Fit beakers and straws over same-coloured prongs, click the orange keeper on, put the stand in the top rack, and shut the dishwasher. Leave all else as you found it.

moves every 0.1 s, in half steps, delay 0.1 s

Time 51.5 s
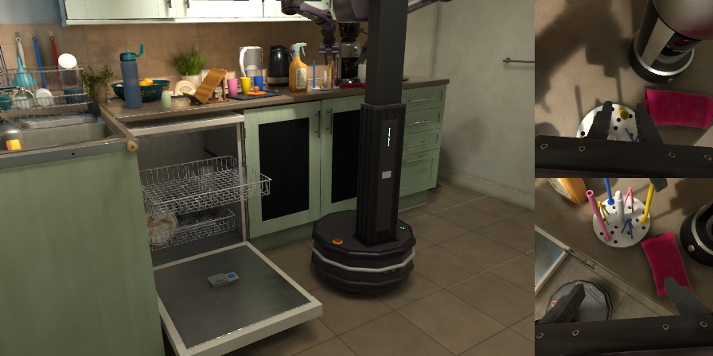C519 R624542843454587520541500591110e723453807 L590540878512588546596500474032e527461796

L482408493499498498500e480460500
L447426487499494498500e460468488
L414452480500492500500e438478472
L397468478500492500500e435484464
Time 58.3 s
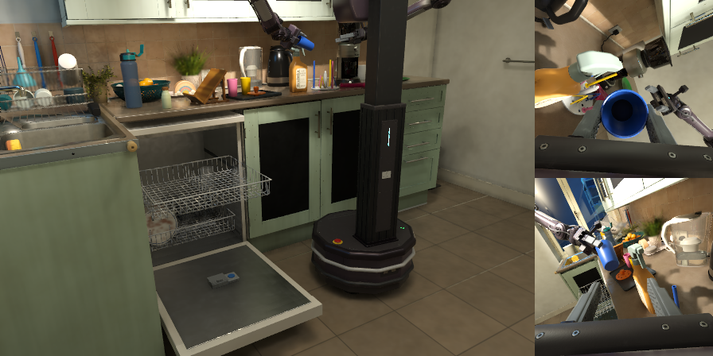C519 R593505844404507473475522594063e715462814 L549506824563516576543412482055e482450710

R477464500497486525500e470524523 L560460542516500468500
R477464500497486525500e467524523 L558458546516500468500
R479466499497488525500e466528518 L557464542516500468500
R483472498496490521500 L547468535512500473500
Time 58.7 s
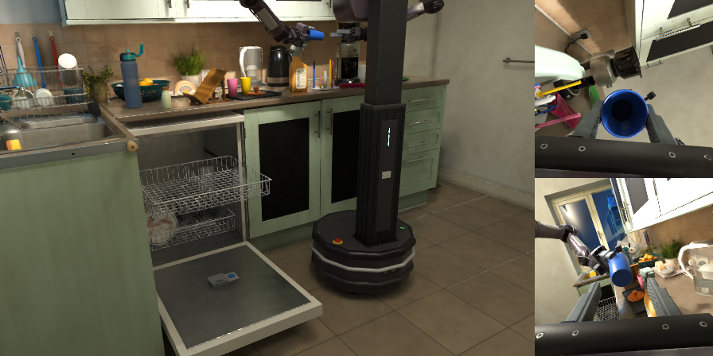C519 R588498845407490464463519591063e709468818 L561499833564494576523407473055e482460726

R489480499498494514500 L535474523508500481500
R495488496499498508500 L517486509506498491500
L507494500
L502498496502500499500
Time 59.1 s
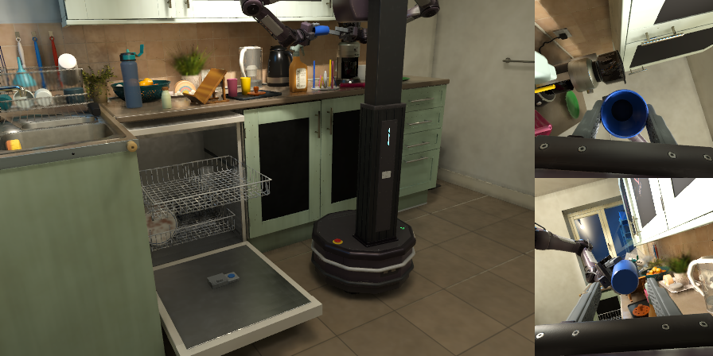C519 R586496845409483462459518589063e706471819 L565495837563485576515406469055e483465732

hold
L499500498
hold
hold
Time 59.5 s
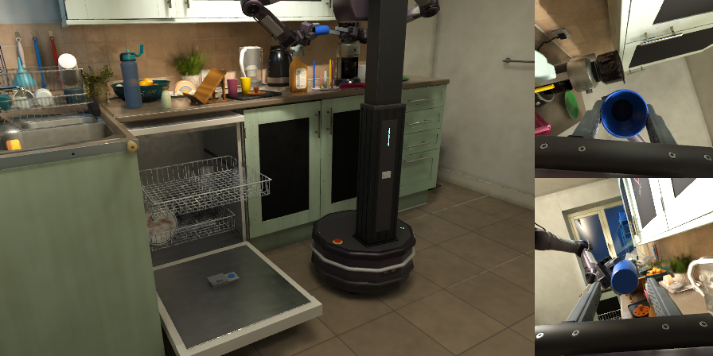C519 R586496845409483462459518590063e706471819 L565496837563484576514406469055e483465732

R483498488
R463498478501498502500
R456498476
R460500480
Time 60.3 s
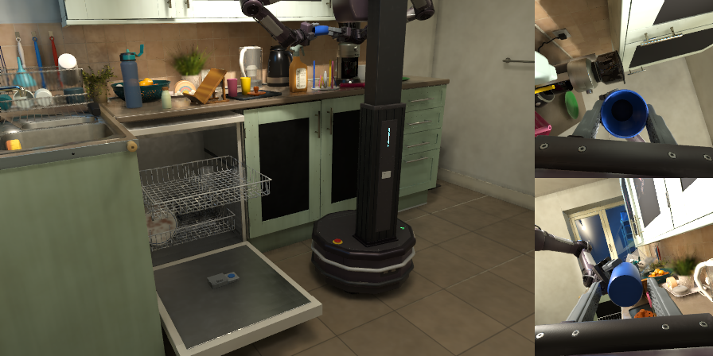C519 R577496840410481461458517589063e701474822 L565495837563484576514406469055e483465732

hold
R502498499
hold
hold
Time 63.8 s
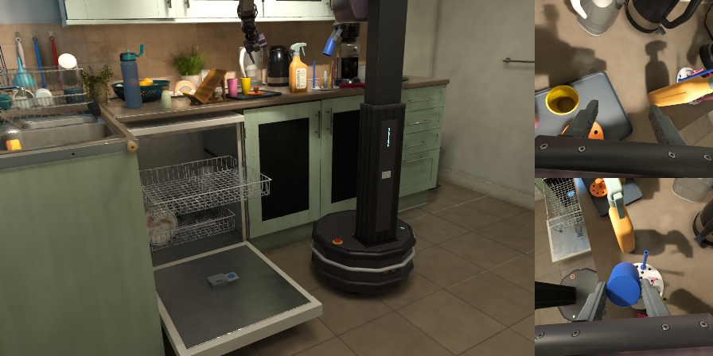C519 R589511858455587482474506596046e687436836 L485532819519581556596473507070e482447710

R513510513516500468500 L424532510484500535500
R513510513516500468500 L424538510486500534500
R511506511514500472500 L440546508488500527500e495518549
R512504509510500477500 L470554503494498515500e498516540
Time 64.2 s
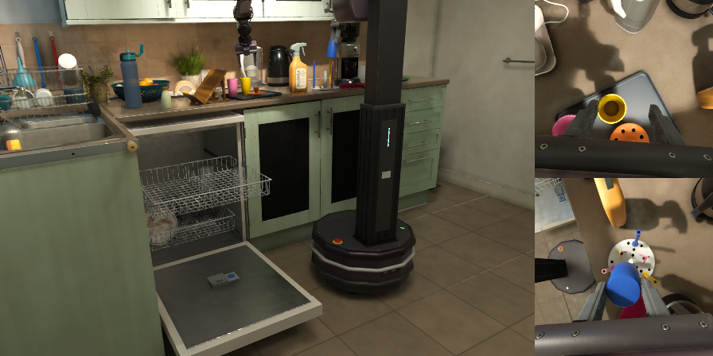C519 R591514861477597493474501597046e675430839 L468541822499589546600497508070e480451720

R509502506506500485500 L493542500498498507500e499514526
Le499508516
hold
hold
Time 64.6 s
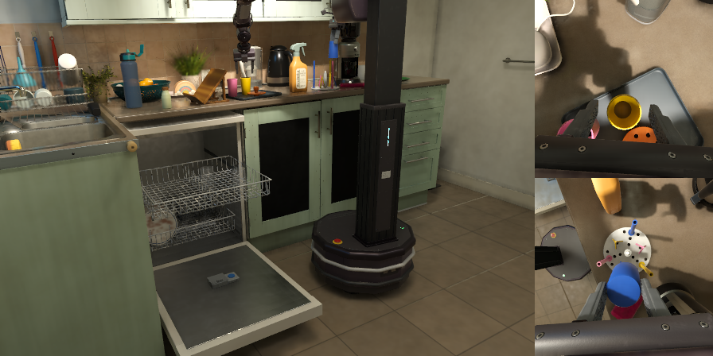C519 R592514862483599496474500597046e672429839 L467546822496589545600500508070e480452722

L503500498
hold
R502504499
R503528498 L503506498
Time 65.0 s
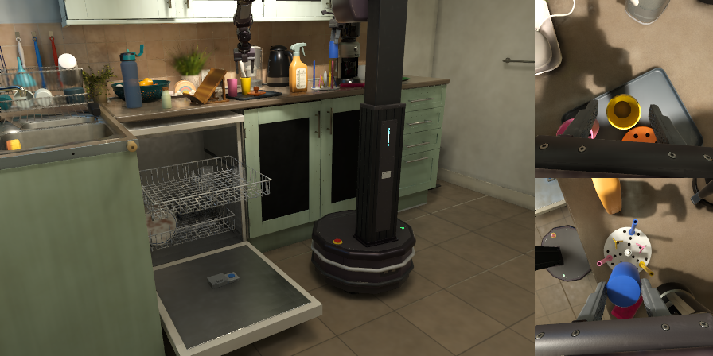C519 R592514862483599495474500597046e671429839 L467547822496589545600500509070e480453722

R505554496497500500500 L503514498
R504578499e476536508 L504520499
R503596500497500500500e476540508 L503524500
R503604498 L503526500
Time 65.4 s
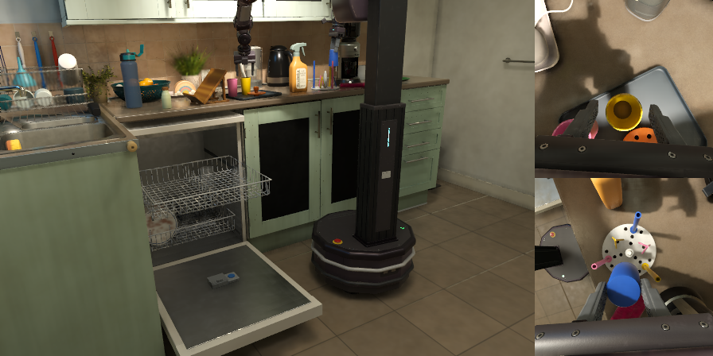C519 R592531862484598493474503597046e668436841 L467551822496589545600500509070e480454724

R503600498 L504526499
R503584498 L503524498
R503568498 L503524498
R503548498 L503518498
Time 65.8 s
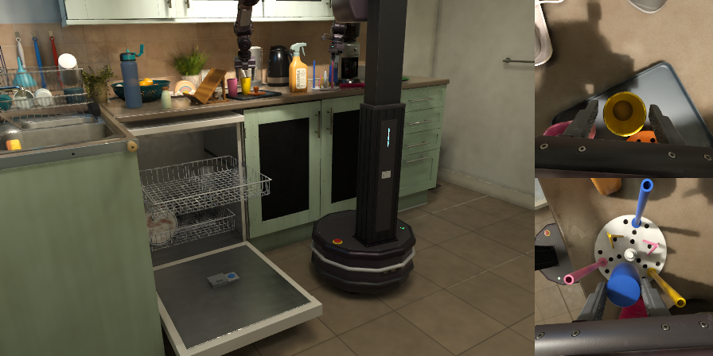C519 R592551862484598493474503597046e664447841 L467558822496589545600500508070e481457726

R504532499 L503514498
L503508498
R502502499
hold
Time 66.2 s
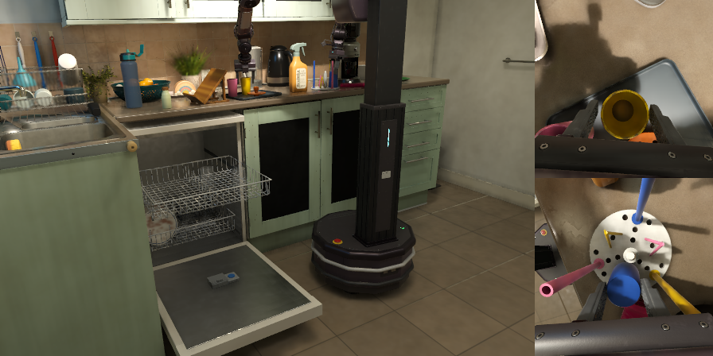C519 R592556862484598493474503597046e663450841 L467560822496589545600500509070e481458727

R503498498501500502512 L503496500500502500483
hold
R503498498500500500500 L503498498
hold
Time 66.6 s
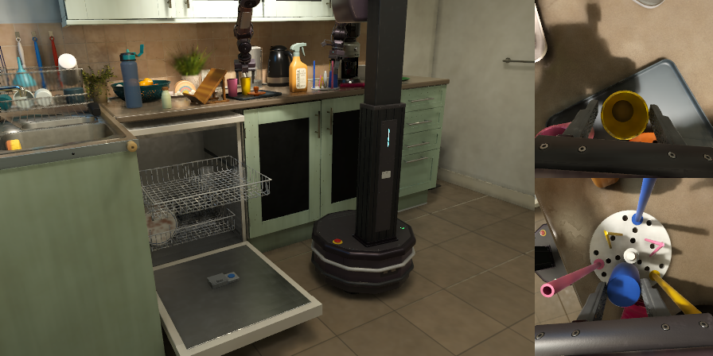C519 R592556862484598493474502597056e664450841 L467560822497589545600500508064e481458727

hold
L502498499500500500496
hold
hold
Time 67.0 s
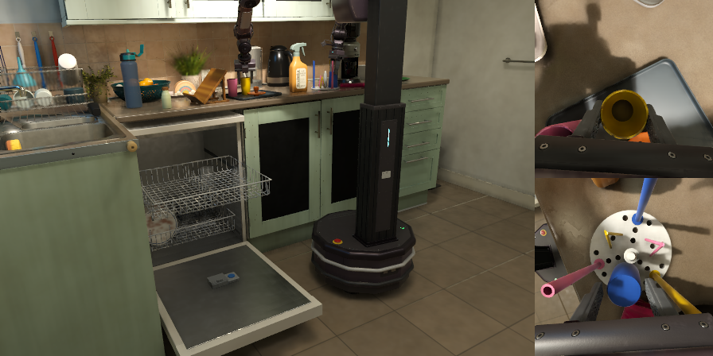C519 R592556862484598493474502597058e664450841 L467560822497589545600500508055e481458727

hold
hold
R503498500 L504498499
hold
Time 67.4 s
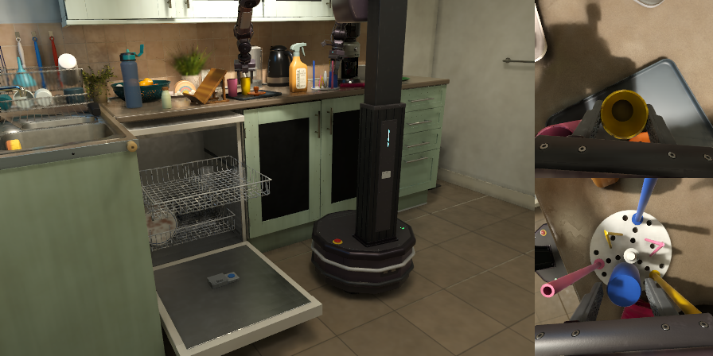C519 R592556862484598493474502597058e664450841 L467560822497589545600500508055e481458727

R504498499 L506498501
L504498499
hold
hold
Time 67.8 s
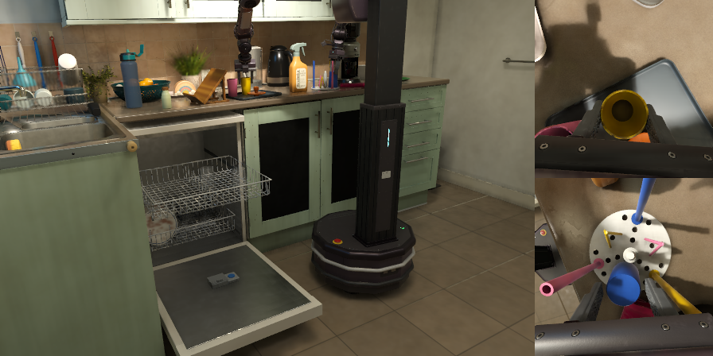C519 R592555862484598493474502597058e664450841 L467560822497589545600500508055e481458727

hold
hold
hold
hold
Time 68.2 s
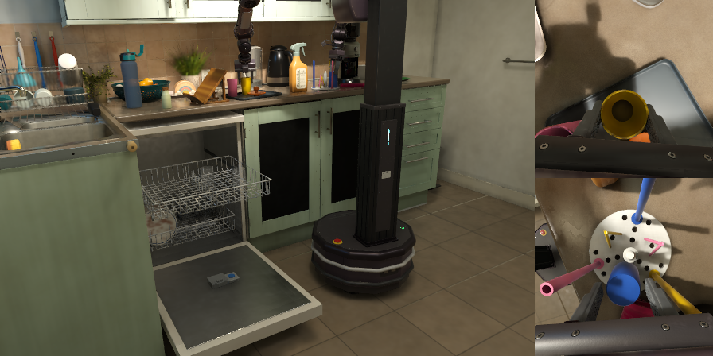C519 R592555862484598493474502597058e664450841 L467560822497589545600500508055e481458727

R503472498 L503474498
R503442498e506464501 L506446498502500499500
R504416499 L521424494505500494500
R505404496498500501500 L539418488507500487500
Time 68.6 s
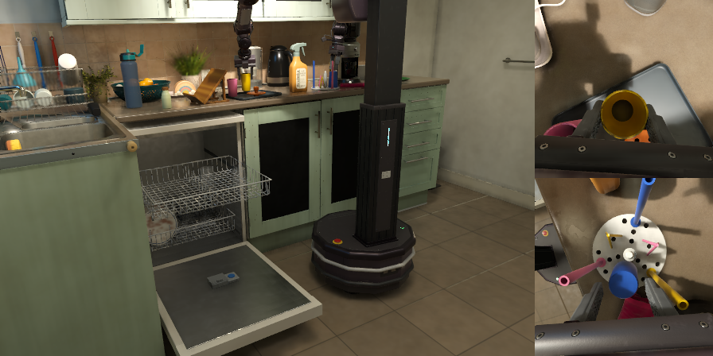C519 R592544862484598494474502597058e666443841 L469550822499589546600498508055e481453722

R504406492496500508500 L558430483510500480500
R500418487491502517500 L574448479512500473500
R501446484487502525500 L581460478514500469500
R499468483485502529500 L583464480514500469500
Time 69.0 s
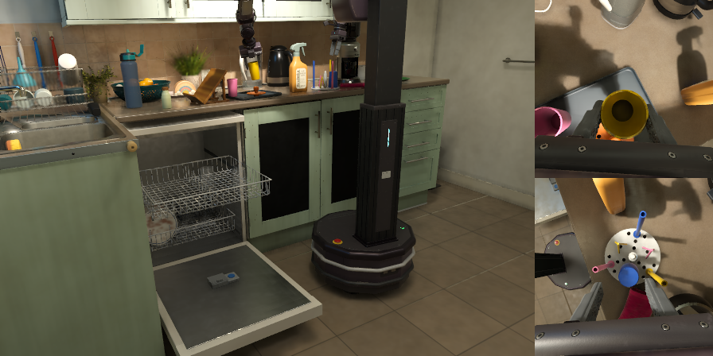C519 R592526859469594487475505597058e677438839 L486537817517582555597475507055e482448711

R501478482484502532500 L582464482514500469500
R498478481483502533506 L579466482514500469500
R498476481483502533500 L579464485514502469500
R498474481484502532500e544518482 L580464489514502469500
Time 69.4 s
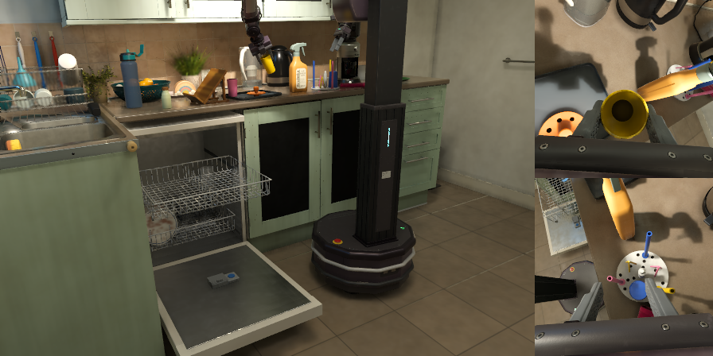C519 R591522856449583477475511596058e690443835 L501530814533571562589455503055e484444703

R498474481484502532500e541518484 L581464494516500468500
R499474483483502533500e537520479 L582462498516500468500
R499474483483500533500e531524479 L581462504515500471500
R499472486484500532500 L580460509515500471500
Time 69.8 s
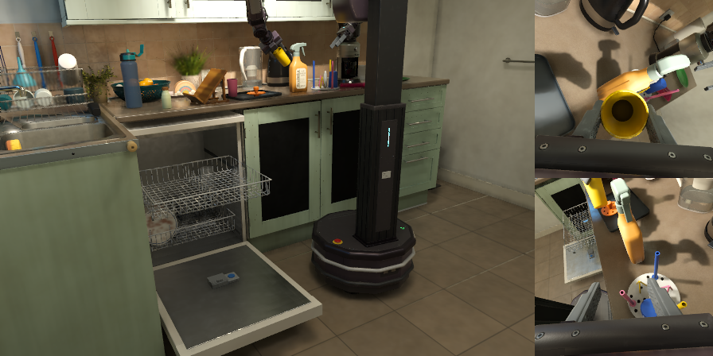C519 R590515852428562467472517594064e699447831 L521521814550551570574433496055e485442700

R497472487484502532500 L580462512514500469500
R496470485483502533500 L578462516514500469500
R496470485483502533500 L574460521515500471500
R497470487484502532500 L571460524515500471500
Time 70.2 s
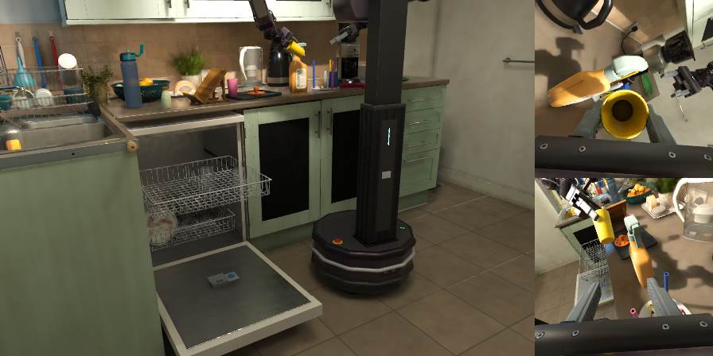C519 R589509849415538462468521592064e705453826 L538512818559530575557418488055e484445704

R497470487484502532500 L569460531514500469500
R496470485483502533500 L567460535514500469500
R496470488483504533500 L565460539515500471500e490540563
R494468489484502532500 L563460543515500471500e493544566
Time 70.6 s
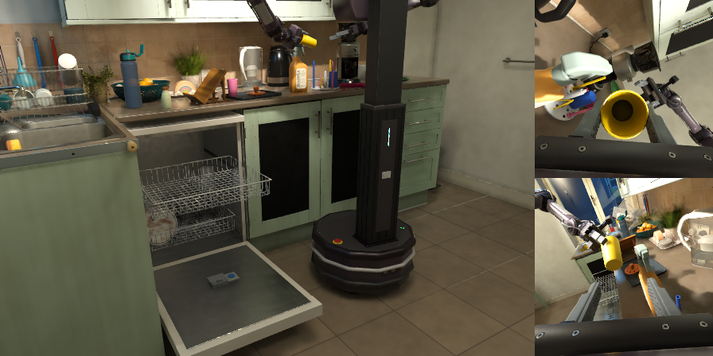C519 R588503847409514461465524591064e708460822 L551505825564510576538410480055e481453714

R493468488484502532500 L561460544515500471500e501552570
R493470488484502532500 L558464539513500470500
R497476490487502525500 L547468532512500476500
R500482493490502520500 L534476522509500483500
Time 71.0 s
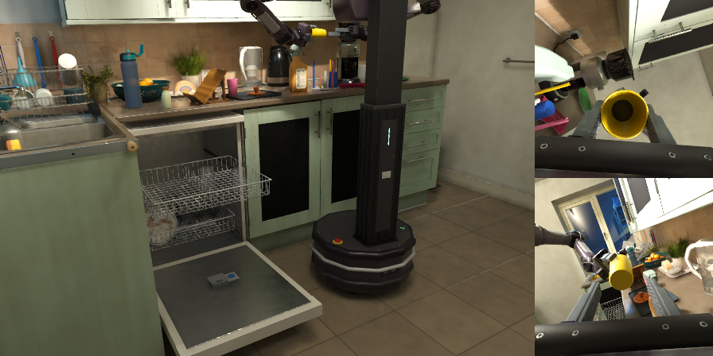C519 R587497845408489462460526588064e707469820 L563497835564489576518406471055e483464728

R498488494494500512500 L517488509506500491500
L506496501
R500498497
hold
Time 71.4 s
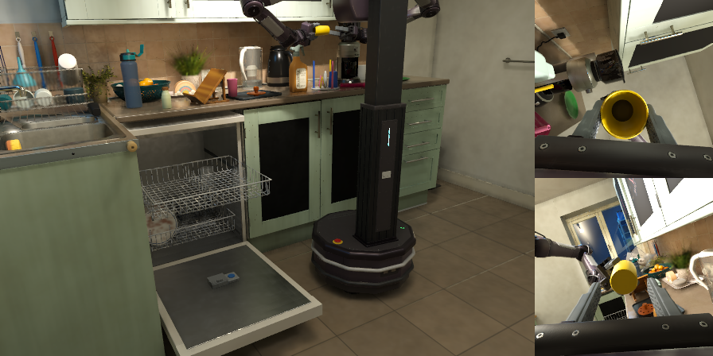C519 R586496845409483462459526588064e707471819 L566496837563484576514406468055e483467731

hold
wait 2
R498498497 L499500498
hold
hold
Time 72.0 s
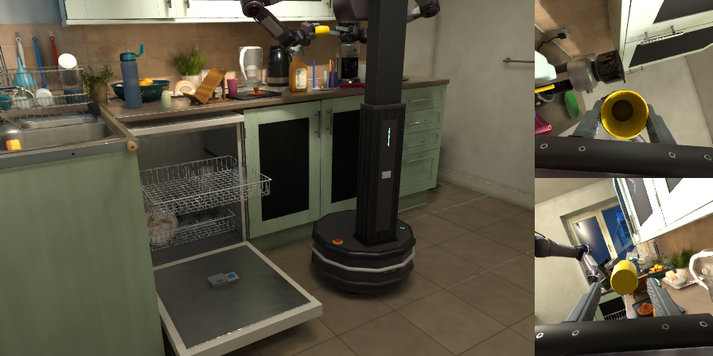C519 R586496845409483462459526588064e707471819 L565496837563484576515406468055e483467731

hold
R483500488
R464500480
R456500476
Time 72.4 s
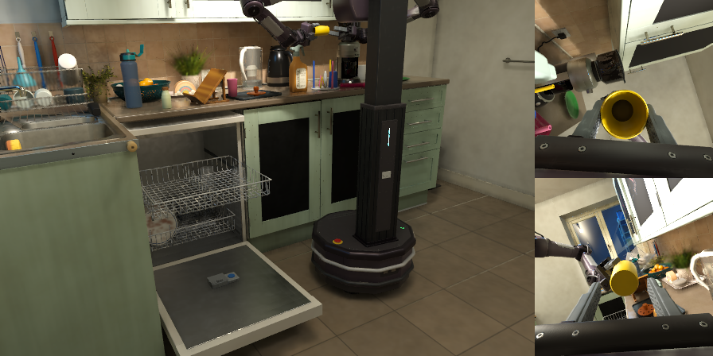C519 R582496843409483462459526588064e705472820 L566496837563484576515406468055e483467731

R460500478
R478498484
R495498494
hold
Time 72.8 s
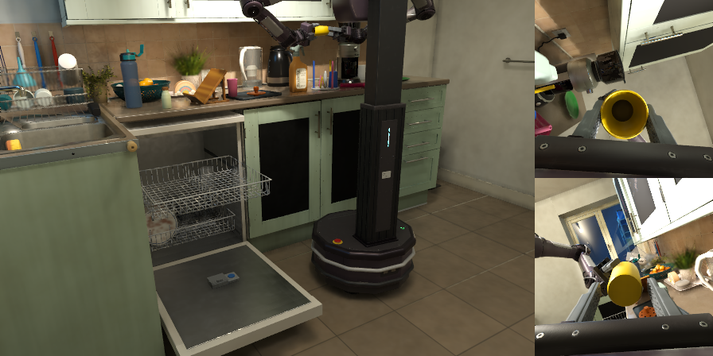C519 R576496840409483462459526588064e702474821 L565496837563484576514406468055e483467731

R503498498500500503481
hold
L500498497
hold
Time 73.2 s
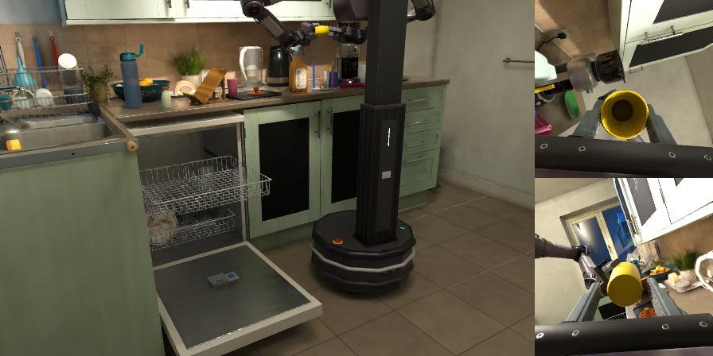C519 R577496840409482462459525587062e702474821 L565496837563484576515406468055e483467731

hold
hold
R502498499500500500497
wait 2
R500500497500502500496
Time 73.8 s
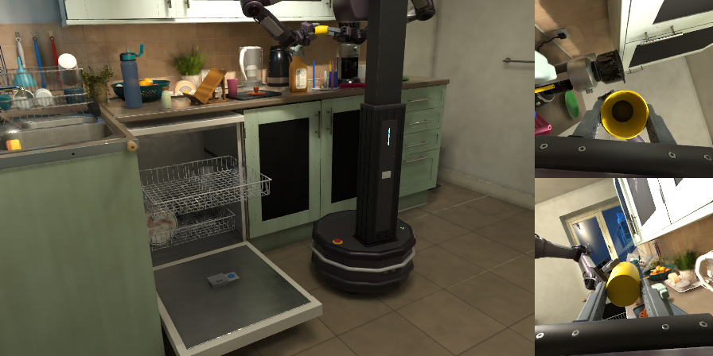C519 R576496840409482462459526587046e702474821 L565496837563484576514406468055e483467731

R502500496500502500508
hold
L500498497500498500500
hold
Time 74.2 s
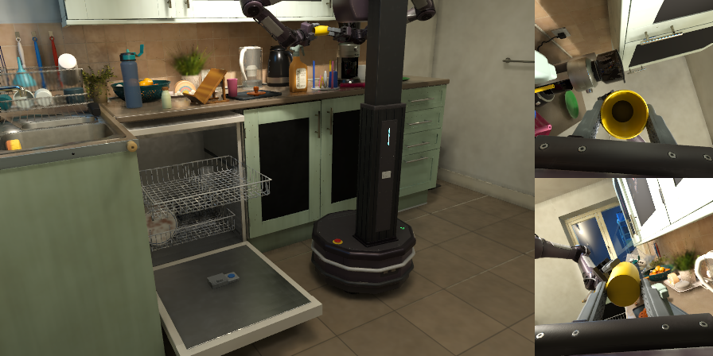C519 R576496840409482463459526588046e702474821 L565496837563484576515406469055e483467730

hold
hold
L502498499500500500515
R502498499
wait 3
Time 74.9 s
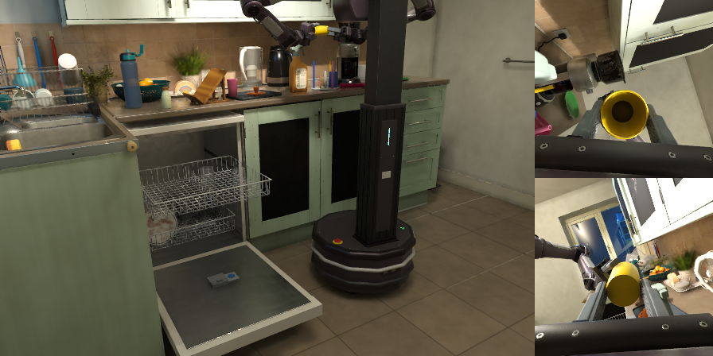C519 R577496840409482463460526588045e702474821 L565496837563484576515406469069e483467731

hold
R512498503 L488500491
R533500513502500499500 L464500480
R534504514504500492500e515472503 L443502465498500504500
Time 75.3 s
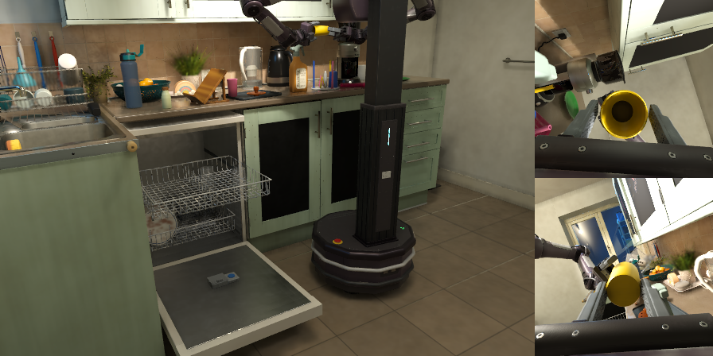C519 R580496842409483463460526588045e704473820 L561496835563485576515406469070e483465727

R519508511510498480500e508460514 L431508452491498512500
R502510506514498472500 L426516446486494518500
R492514503514500469500 L431522442483492523500
R491516504516502468500 L435526444479494526500
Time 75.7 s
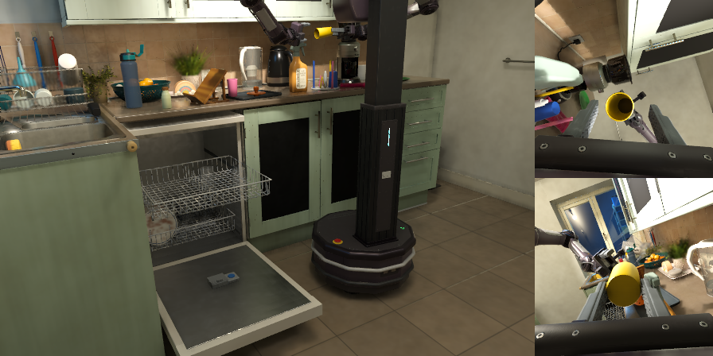C519 R581498844408500462463525589045e706464823 L547499826561497579525406477070e482452711

R492516503516500468500 L436526449479494529500
R494516505514500466500 L434528457479492529500
R494514505514500466500 L430532465478492527500
R494514505516500468500 L425534471479494529500
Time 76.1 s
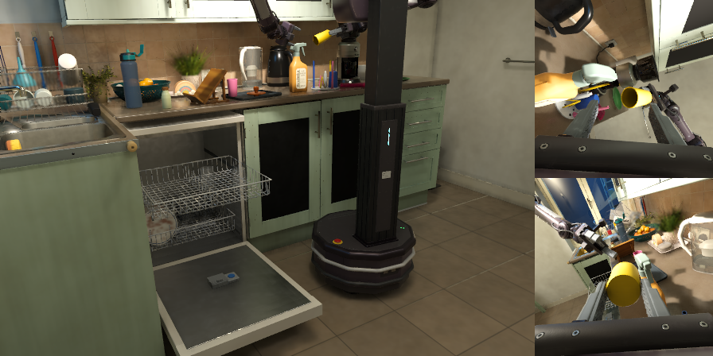C519 R579502845411528464470523592045e703457826 L532505815555523581546411494070e486440697

R494514505516500468500 L421534475479494529500
R494514505516500468500 L419534479478492527500e511490479
R495514504516500468500 L419536484478492527500
R495512504514500469500e463466524 L419536486479492529500
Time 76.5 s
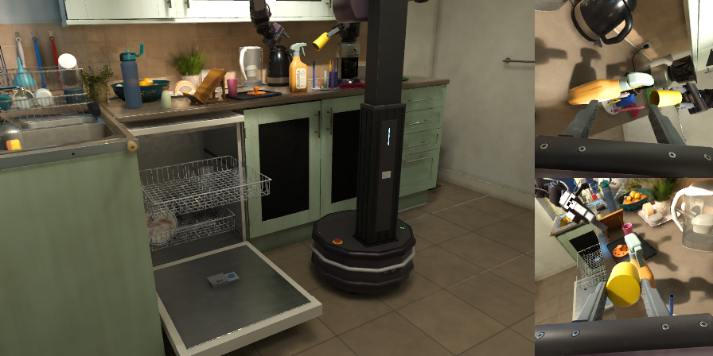C519 R578506847421553469475519595045e698451831 L514513810543547577563423511070e489436692

R496512505514500469500e458462527 L417534488479492529500
R498512507516500468500 L417532490479492529500
R496512505516500468500 L418532495479492529500
R496512505514500469500 L418534498478492527500
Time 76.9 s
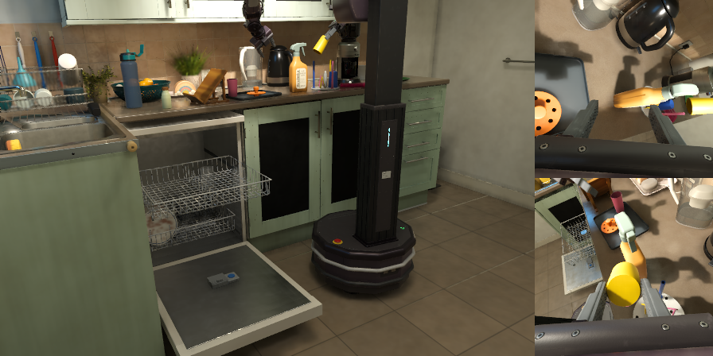C519 R576509848437574476479514597045e688443836 L495521808526566570577442526070e488437694

R498512507514500469500 L418534498478492527500
R500510507516500468500 L416532499479492529500
R500510507516500468500 L417530500479492529500
R499508506516500468500 L418528502479492529500
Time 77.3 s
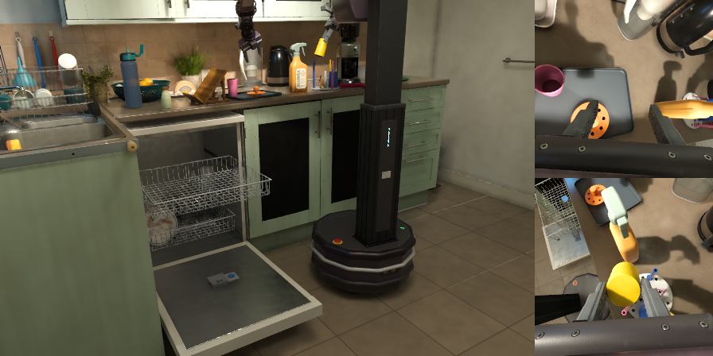C519 R575512851460591487482507598045e675436840 L473530808504582558586468540070e485442700

R502508506516500468500 L417528500479492529500
R502506506514500472500 L419534499479492529500
R501506504510500477500 L422542500479492529500
R502504503506500485500 L442550499483494521500
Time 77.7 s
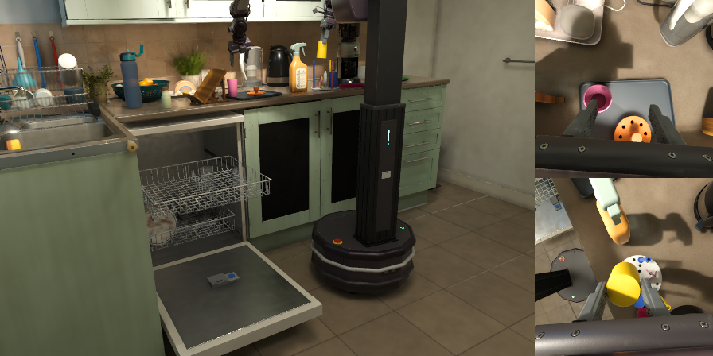C519 R575514852479598495483501599045e660431840 L456537809485588545588490547070e482448710

L470552500491496512500
L493538500
L505516496
hold
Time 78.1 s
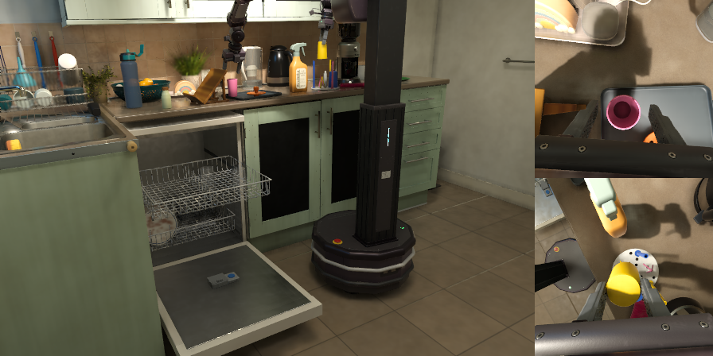C519 R575514853483599497483500599045e658430840 L449547809478589539587500550070e481452715

R502498496
hold
R502514499 L500502500
R503540500e490516503 L503508500
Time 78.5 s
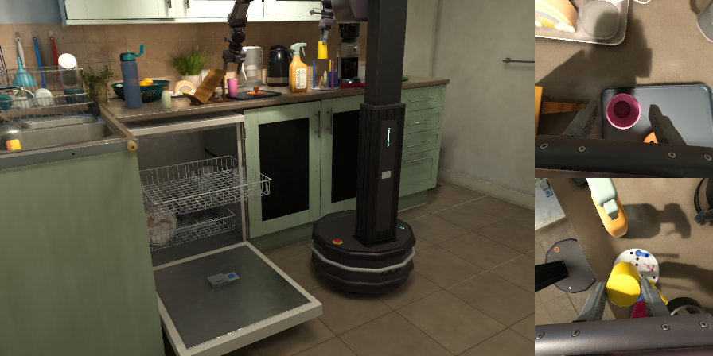C519 R575514852483599497483500599045e658431840 L450547809477589540587500550070e481452715

R504568499498500501500e485528504 L504516499
R503588498 L503522498
R504600499 L503526498
R503604498 L503524500
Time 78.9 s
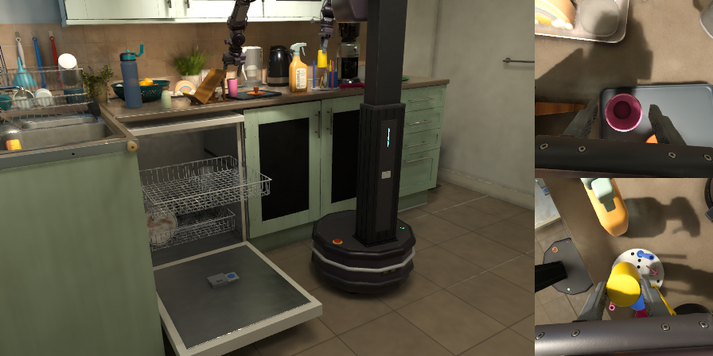C519 R575531852483598496483501598045e655440841 L450552809477589539587500550070e481454716

R502594499 L502524499e499508518
R503578498 L503524498
R503558498 L504520499
R503538498 L503518498
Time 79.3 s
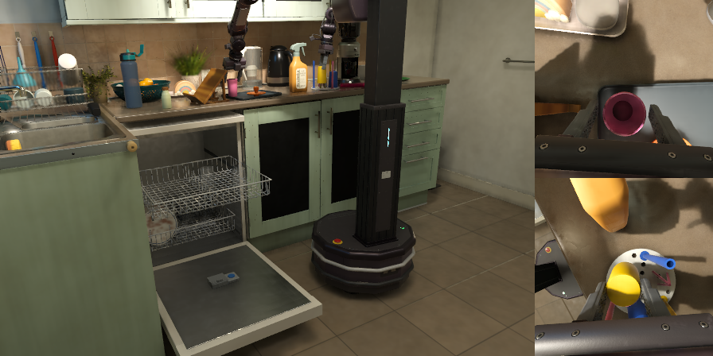C519 R575551852483598496483501598045e652450841 L450558809478589540587500550070e481456719

R504520499 L503510498
hold
R504500499
R502498499498500501512 L502498499500500500483
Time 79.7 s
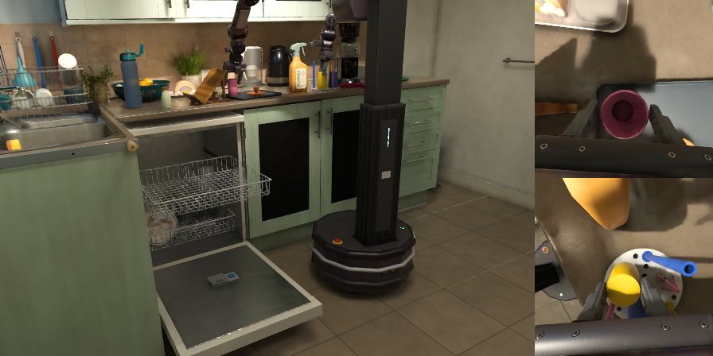C519 R575556852483598496483501598045e651452840 L450560809477589540587500550070e481456719

hold
R503498498500500500500
hold
hold
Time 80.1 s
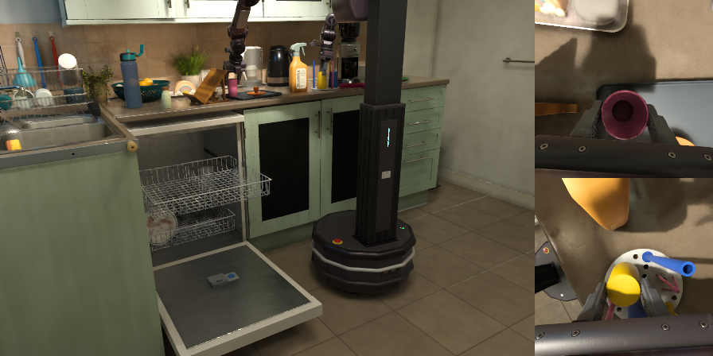C519 R575556852483598496483501598054e651452840 L449560809478589539587500550055e481456719

hold
L503496498500500500497
hold
hold
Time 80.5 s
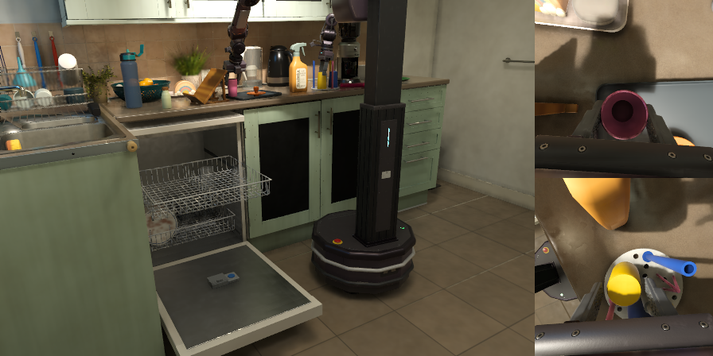C519 R575556852483598496483501598057e651452840 L449560809478589539587500550055e481456719

hold
hold
hold
R504498499 L504496499
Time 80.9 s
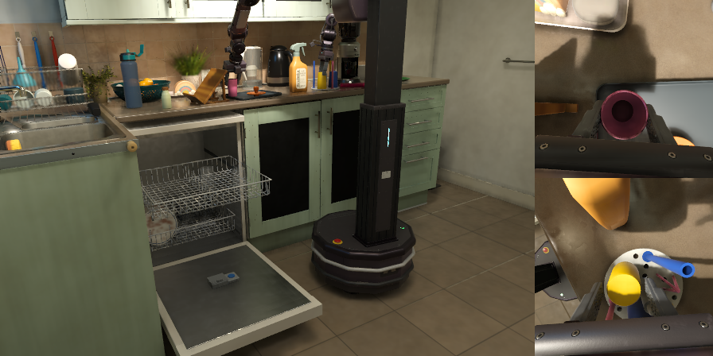C519 R575556852483598496483501598057e651452840 L449560809478589539587500550055e481456719

hold
L504496499
hold
hold
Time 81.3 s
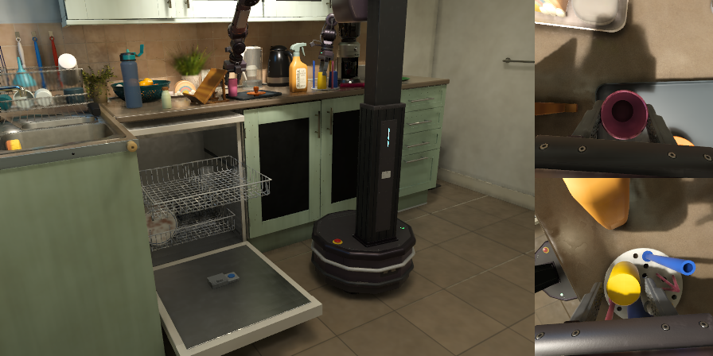C519 R575556853483598496483501598057e652452840 L450560809478589539587500550055e481456719

R503472498 L503474498
R503440498e505464504 L506448498
R504414499e510448503 L523426497504500495500
R503402498498500501500 L544420494506500488500
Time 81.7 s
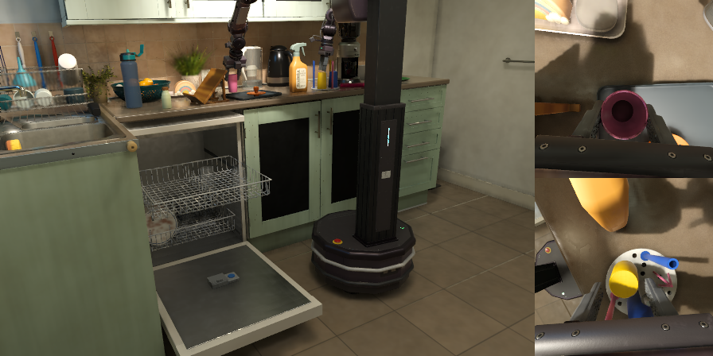C519 R575541853482598496483501598057e654445841 L453548809480589541587496550055e481452715

R504404495493502508500 L567432492510500480500
R507420492488504517500 L587454492512500473500
R510446493483506523500 L596464494514500469500
R510466493481506527500 L599468495514502469500
